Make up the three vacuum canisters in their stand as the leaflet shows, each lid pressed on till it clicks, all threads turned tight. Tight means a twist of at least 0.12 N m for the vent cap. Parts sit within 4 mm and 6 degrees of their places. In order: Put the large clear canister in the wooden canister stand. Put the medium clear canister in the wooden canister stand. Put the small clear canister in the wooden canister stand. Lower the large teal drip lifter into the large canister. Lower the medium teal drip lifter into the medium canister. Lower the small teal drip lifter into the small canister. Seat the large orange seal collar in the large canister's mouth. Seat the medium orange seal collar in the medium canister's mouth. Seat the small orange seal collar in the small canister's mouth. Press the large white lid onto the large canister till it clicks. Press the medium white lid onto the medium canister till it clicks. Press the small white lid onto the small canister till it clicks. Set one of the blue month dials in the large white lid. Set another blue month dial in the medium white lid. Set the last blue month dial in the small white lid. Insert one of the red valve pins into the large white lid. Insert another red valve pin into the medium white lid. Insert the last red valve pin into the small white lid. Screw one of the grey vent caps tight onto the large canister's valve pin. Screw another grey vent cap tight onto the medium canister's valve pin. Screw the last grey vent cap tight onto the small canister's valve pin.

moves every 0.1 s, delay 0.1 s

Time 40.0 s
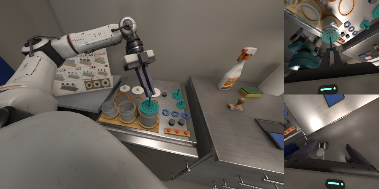C542 R607560240500600500569500427128e597487166 L507568322533582453581501559014e414527331 E540542

L500508500
L500510500
L500518500500500500500
L500525500e497504499
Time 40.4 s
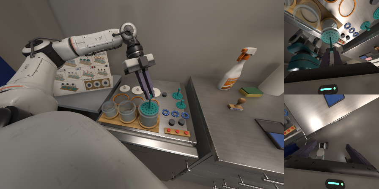C542 R607560240500600500569500427128e597487166 L507572322533582453581500559014e414529331 E540542

L500528500e497504499
L500528500e497505499
L500529500
L500528500
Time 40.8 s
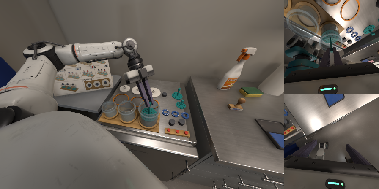C542 R607560240500600500569500427128e597487166 L507585322534582453581500559014e413531330 E540542

L500525500
L500520500
L499512500
hold
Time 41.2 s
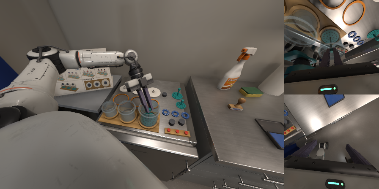C542 R607560240500600500569500427128e597487166 L507595322534582453581500559014e413534330 E540542

hold
hold
L500500500500500500500
hold
hold
hold
L500500500500500500511
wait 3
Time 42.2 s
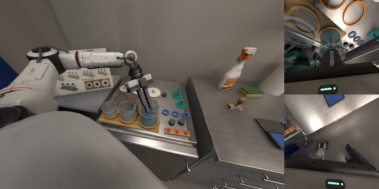C542 R607560240500600500569500427128e597487166 L507595322534582453581500559014e412534330 E540542

hold
hold
hold
L500492500
L500481500500500501500
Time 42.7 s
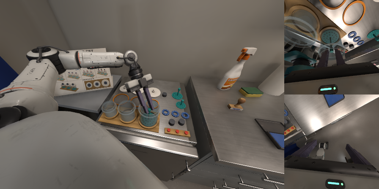C542 R607560240500600500569500427128e597487166 L507595322534582453581500559025e412534330 E540542

L504471503501496501500
L509467508502491501504
L520474519503483503500
L533485531504476505500
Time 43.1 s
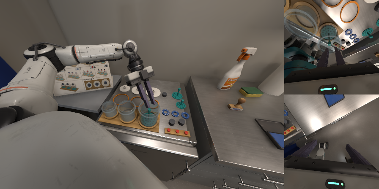C542 R607560240500600500569500427128e597487166 L508583324536583457577500564025e412531330 E540542

L540495537504472506500e527486510
L541500538504470506500e532485510
L540502539504470506500e536485509
L539505539503470507500
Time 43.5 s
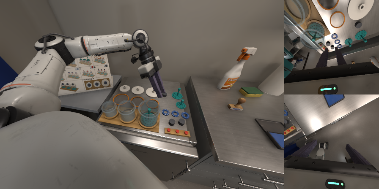C542 R607560240500600500569500427128e597487166 L524580338541588478545501589029e424526334 E540542

L539507538503470507500
L538509537502470507500
L537510537501470507500
L536513537500470508500
